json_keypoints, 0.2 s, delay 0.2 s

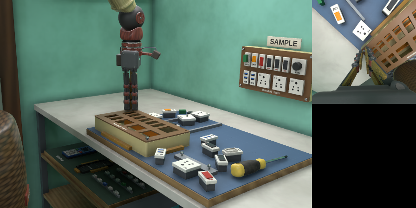R 507 319 83, 0 1 -100, -33 -95 -1, 8. Camera 304 -818 380, 24 94 -25, 97 -24 2
{"arm": {"points": [506.6, 317.6, 202.8, 511.7, 331.7, 82.9, 502.6, 305.3, 82.7]}}

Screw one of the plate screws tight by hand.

{"arm": {"points": [511.4, 320.2, 202.9, 525.7, 324.6, 83.0, 499.0, 318.3, 82.7]}}
